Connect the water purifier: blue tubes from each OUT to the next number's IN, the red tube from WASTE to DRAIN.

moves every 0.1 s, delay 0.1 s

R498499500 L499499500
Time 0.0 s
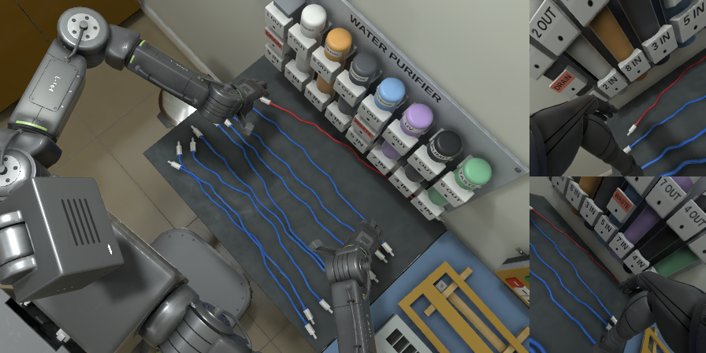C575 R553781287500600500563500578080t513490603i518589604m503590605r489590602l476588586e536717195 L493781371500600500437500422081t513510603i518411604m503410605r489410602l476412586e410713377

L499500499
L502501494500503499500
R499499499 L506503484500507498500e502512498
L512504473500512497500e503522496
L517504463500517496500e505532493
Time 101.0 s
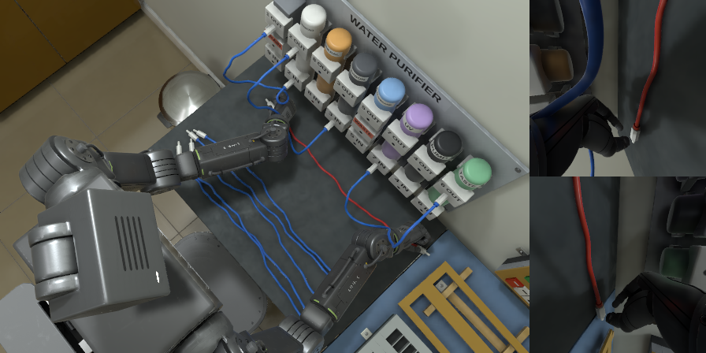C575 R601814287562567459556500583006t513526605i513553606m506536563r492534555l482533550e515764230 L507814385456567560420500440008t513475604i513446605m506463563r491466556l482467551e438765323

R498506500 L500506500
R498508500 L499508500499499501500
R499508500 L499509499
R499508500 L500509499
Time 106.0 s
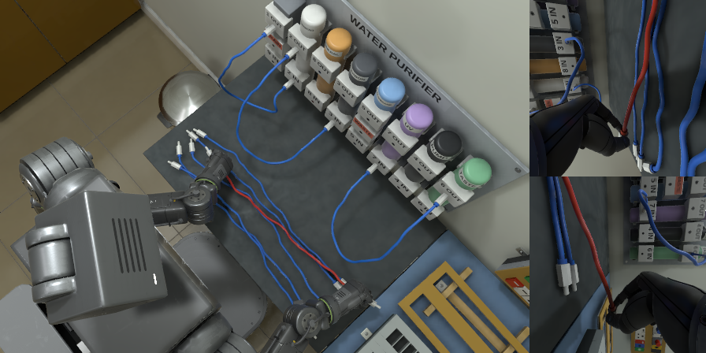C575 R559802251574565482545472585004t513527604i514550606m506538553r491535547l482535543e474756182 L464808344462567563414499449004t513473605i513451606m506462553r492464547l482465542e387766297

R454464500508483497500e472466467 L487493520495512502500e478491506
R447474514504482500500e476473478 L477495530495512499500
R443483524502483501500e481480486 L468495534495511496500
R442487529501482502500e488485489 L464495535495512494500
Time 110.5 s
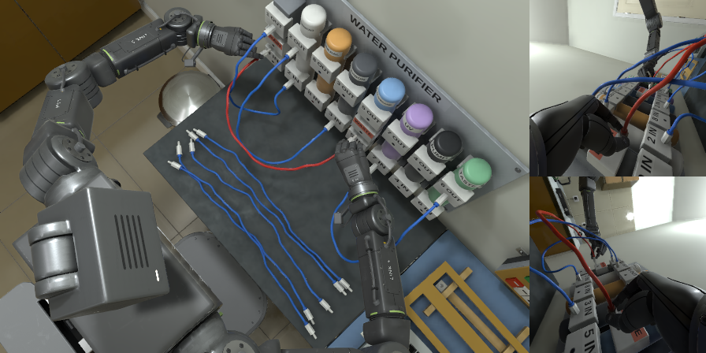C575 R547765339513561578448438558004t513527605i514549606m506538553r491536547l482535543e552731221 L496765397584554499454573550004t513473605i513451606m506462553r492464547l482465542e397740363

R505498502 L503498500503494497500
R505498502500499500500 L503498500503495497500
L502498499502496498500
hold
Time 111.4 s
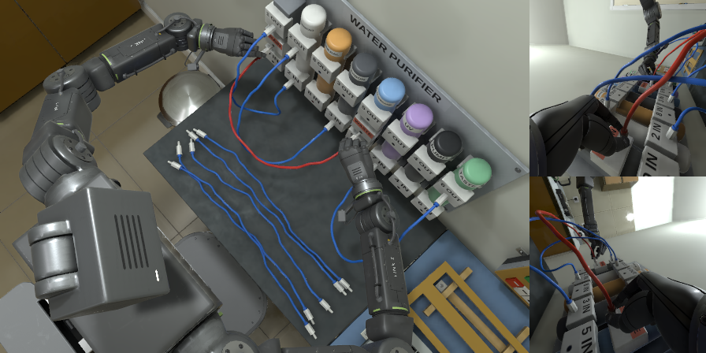C575 R549765340513561578447438557004t513527605i514549606m506538553r491536547l482535543e553730222 L497765398586551507452572550004t513473605i513451606m506462553r492464547l482465542e395741362

L500497498513500511500
L500498498509500508500
hold
hold
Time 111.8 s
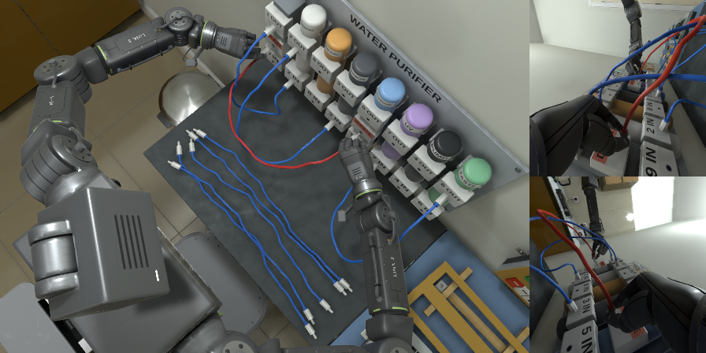C575 R549765340513561578447438557004t515527605i514549606m506538553r491536547l482535543e553730222 L497765398579560515444558559004t513473605i513451606m506462553r492464547l482465542e392736365

hold
R500499499
R500498500
R501498500 L501499500
R502498501 L502499501
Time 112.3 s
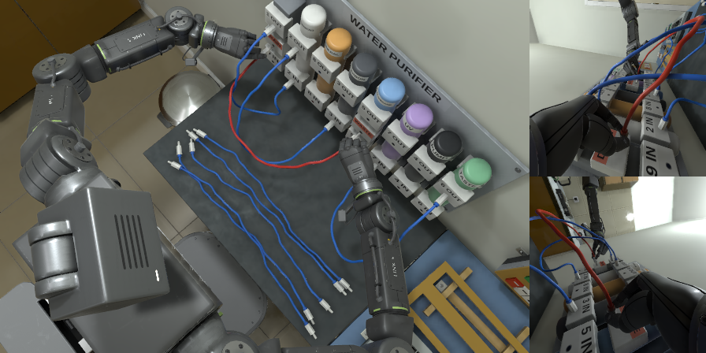C575 R549764340513561578447438557004t515527605i514549606m506538553r491536547l482535543e553729222 L497764398578561516444557560004t513473605i513451606m506462553r492464547l482465542e392735365

R502499501 L503500501
R502500502 L503500501
R501500501
L500499500
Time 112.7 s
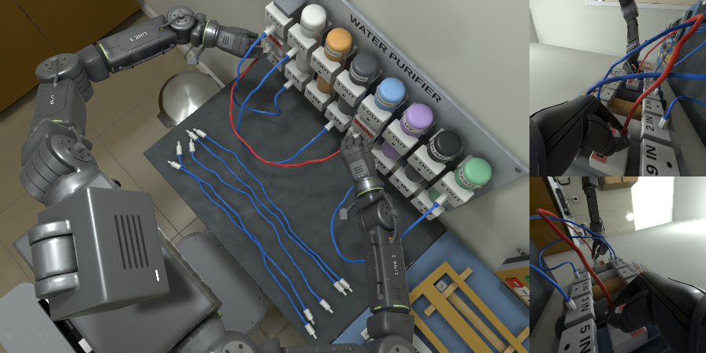C575 R550764341513561578447438558004t515527605i514549606m506538553r491536547l482535543e553729223 L498765398578561516444557560004t513473605i513451606m506462553r492464547l482465542e393736365

hold
hold
hold
R501500500t501513496
R501500501 L500499499
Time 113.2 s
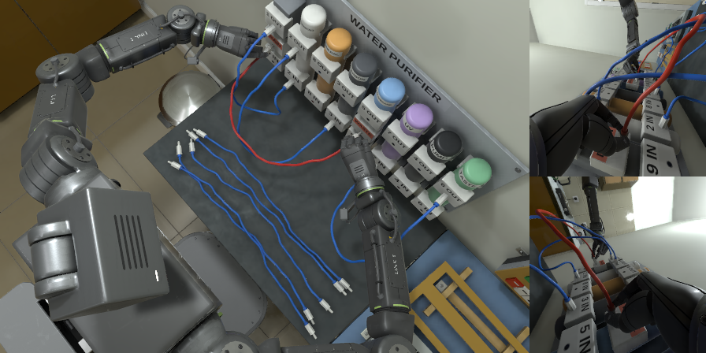C575 R550764341513561578447438557004t515527605i514549606m506538553r491536547l482535543e553729224 L498765399578561516444557560004t513473605i513451606m506462553r492464547l482465542e394736365

hold
hold
hold
R499500498
R497500496
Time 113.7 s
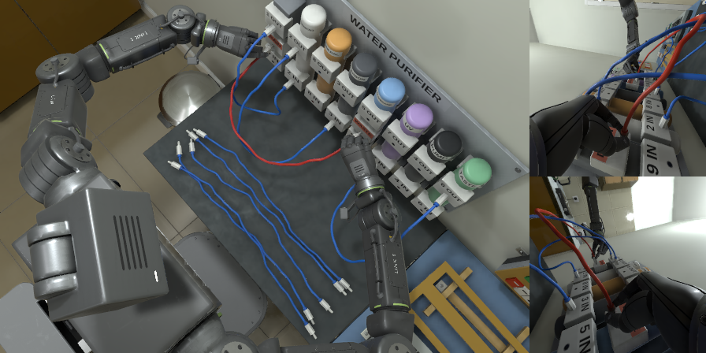C575 R550764341513561578447438557004t515527605i514549606m506538553r491536547l482535543e553729224 L498765399578561516444557560004t513473605i513451606m506462553r492464547l482465542e394736365

R496500496
R497499496
hold
hold
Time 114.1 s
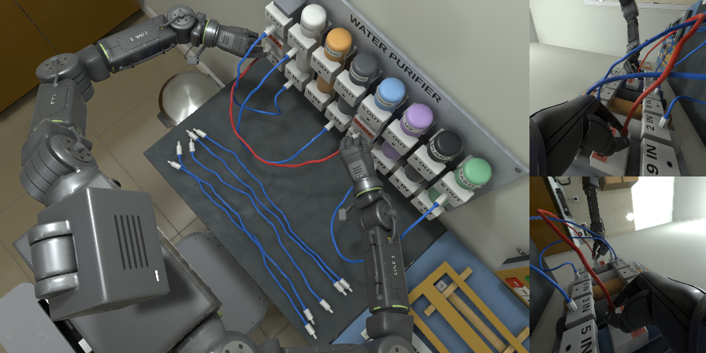C575 R550765341513561578447438558004t514527605i514549606m506538553r491536547l482535543e553729223 L498765399578561516444557560004t513473605i513451606m506462553r492464547l482465542e394736365

hold
R499500498
R498499497
hold
R498498497
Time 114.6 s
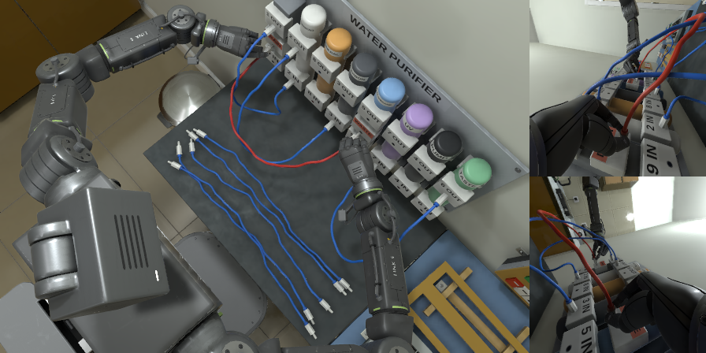C575 R549765340513561578447438558004t514527605i514549606m506538553r491536547l482535543e553730223 L498765399578561516444557560004t513473605i513451606m506462553r492464547l482465542e394736365

R499498498
hold
hold
hold
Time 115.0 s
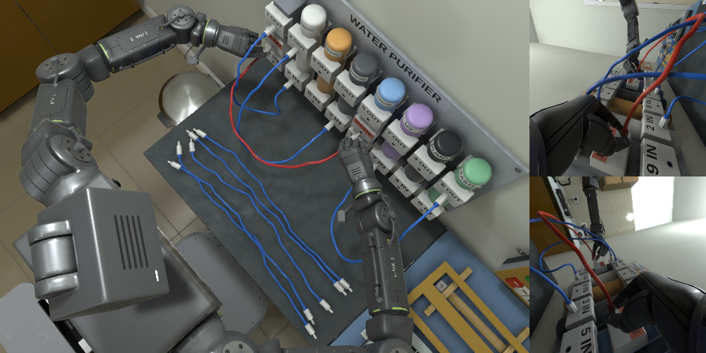C575 R549764340513561578447438558004t514527605i514549606m506538553r491536547l482535543e553729222 L498765399578561516444557560004t513473605i513451606m506462553r492464547l482465542e394736365

R501499500
R502499501
R503499502
R503500502
R503500502
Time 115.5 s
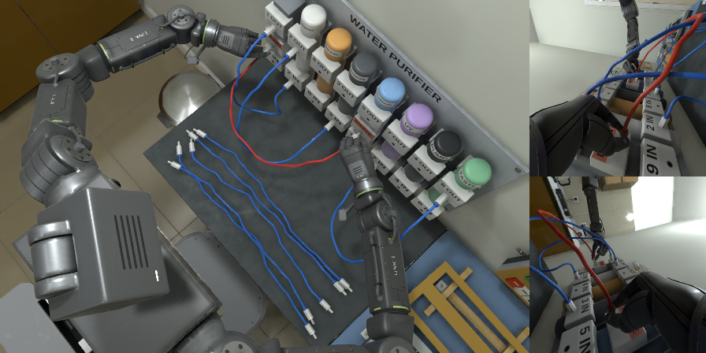C575 R550764341513561578447438557004t514527605i514549606m506538553r491536547l482535543e553729223 L498765399578561516444557560004t513473605i513451606m506462553r492464547l482465542e394736365

hold
hold
hold
hold
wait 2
